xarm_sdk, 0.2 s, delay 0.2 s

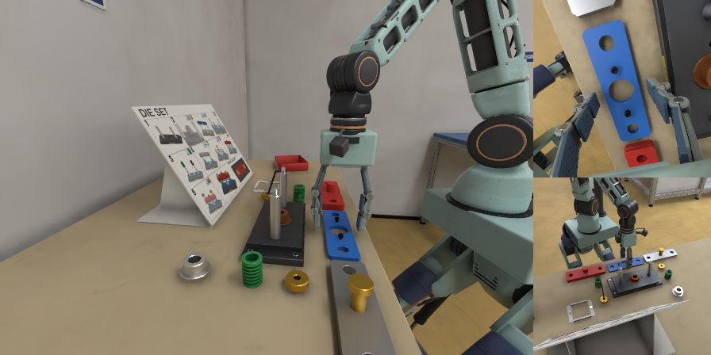R 384 29 36, 1 0 -100, 97 -25 0, 75. Base. Camera 565 467 272, -7 -95 -30, -100 7 -1
arm.set_servo_cartesian([384.1, 29.2, 35.6, 179.7, -0.3, 75.4])
arm.set_gripper_position(459)
base.move(0.0, 0.0, 0.0)

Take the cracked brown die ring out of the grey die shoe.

arm.set_servo_cartesian([448.2, 13.4, 78.2, 179.7, -0.2, 57.4])
arm.set_gripper_position(361)
